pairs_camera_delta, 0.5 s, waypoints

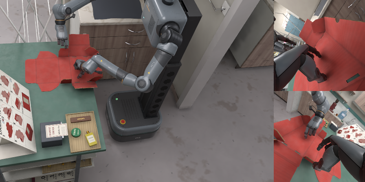R -479 -310 1947, -19 58 79, 22 81 -54, 27, tips 17 16 123, 26 76 125, 6 44 74, -13 40 66. L -386 -128 1959, -50 52 69, 21 85 -49, 40, tips 14 -7 124, 27 -85 126, 6 -44 74, -13 -40 66. Base. Camera 1580, 20 -57 -79

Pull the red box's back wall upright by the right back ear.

R: position x=-17 y=+13 z=+16 rotation rx=+0.2 ry=-0.1 rz=+0.4 grip=-3 thumb thumb_x=+0 thumb_y=+2 thumb_z=+0 index index_x=+0 index_y=-2 index_z=+0 middle middle_x=+0 middle_y=+0 middle_z=+1 ring ring_x=+0 ring_y=+0 ring_z=+1 | L: position x=-2 y=+11 z=+10 rotation rx=-0.6 ry=+0.5 rz=-0.7 grip=+8 thumb thumb_x=+3 thumb_y=+5 thumb_z=+0 index index_x=+1 index_y=-5 index_z=+0 middle middle_x=+0 middle_y=+0 middle_z=+0 ring ring_x=+0 ring_y=+0 ring_z=-1 | base forward=+0 left=+0 turn_left=+0.0
